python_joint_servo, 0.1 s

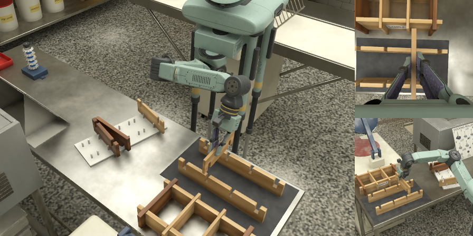R joints 18 115 -74 96 -88 101 84, 711 263 1028, 40 -4 -91, -10 -100 1, 9. Torso joints 584. Base. Camera 1515 583 1921, -65 -39 -66, -52 85 1
arm.servo_j([0.318, 1.999, -1.285, 1.668, -1.531, 1.770, 1.472])
arm.gripper.move(0.009)
torso.move(0.584)
base.move(0.000, 0.000, 0.000)

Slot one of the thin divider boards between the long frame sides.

arm.servo_j([0.302, 1.986, -1.311, 1.680, -1.550, 1.758, 1.521])
arm.gripper.move(0.000)
